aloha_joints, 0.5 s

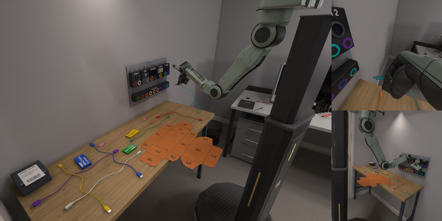R joints -4 27 87 -30 -80 81, 780 -35 221, 43 15 -89, 33 -95 0, 0, tips 23 49 130, 25 63 132, 8 54 76, -13 52 67. Torso joints 763. Base. Camera -363 879 689, 74 -50 -45, -56 -83 0
[-0.075, 0.471, 1.518, -0.520, -1.396, 1.410, 0.00, 0.023, 0.049, 0.130, 0.025, 0.063, 0.132, 0.008, 0.054, 0.076, -0.013, 0.052, 0.067, 0.763, 0.000, 0.000, 0.000]

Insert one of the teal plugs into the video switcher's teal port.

[-0.116, 0.644, 1.097, -0.613, -1.249, 1.642, 0.00, 0.028, 0.079, 0.106, 0.032, 0.034, 0.106, 0.008, 0.054, 0.076, -0.013, 0.052, 0.067, 0.763, 0.000, 0.000, 0.000]
